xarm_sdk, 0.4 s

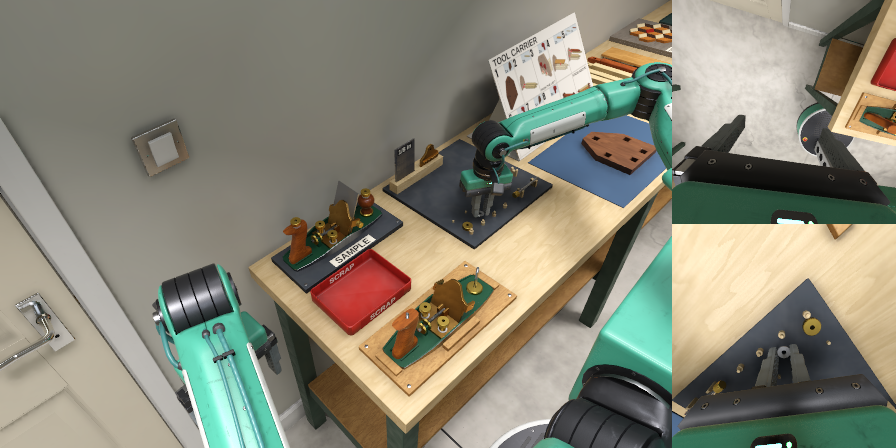R 548 -224 39, 0 1 -100, 56 83 1, 18. L 463 527 260, 0 0 -100, 0 -100 0, 110. Base. Camera 90 627 894, 56 -46 -69, -69 -72 -9
right.set_servo_cartesian([547.9, -223.6, 39.0, 179.6, -0.1, 146.0])
right.set_gripper_position(137)
left.set_servo_cartesian([463.5, 527.5, 259.6, 180.0, 0.1, 0.0])
left.set_gripper_position(850)
base.move(0.0, 0.0, 0.0)

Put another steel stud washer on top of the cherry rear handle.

right.set_servo_cartesian([534.1, -170.9, 88.5, 179.6, 0.0, 147.8])
right.set_gripper_position(0)
left.set_servo_cartesian([463.1, 527.7, 259.6, 180.0, 0.1, 0.0])
base.move(-0.1, 0.1, 0.0)
